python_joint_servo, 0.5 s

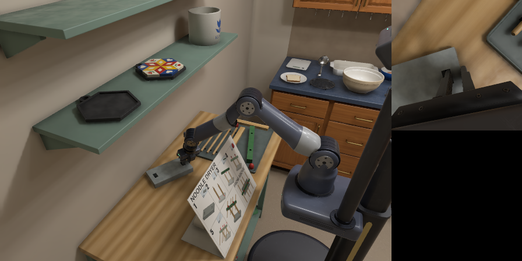R joints -7 65 63 -19 39 -128, 685 30 881, 28 -17 -94, -53 -85 0, 21. Torso joints 582. Base. Camera 139 984 1865, 37 -73 -58, -90 -44 -2
arm.servo_j([-0.120, 1.128, 1.095, -0.332, 0.676, -2.226])
arm.gripper.move(0.021)
torso.move(0.582)
base.move(0.000, 0.000, 0.000)

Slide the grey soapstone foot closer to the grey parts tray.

arm.servo_j([-0.098, 1.039, 1.274, -0.305, 0.702, -1.988])
arm.gripper.move(0.012)
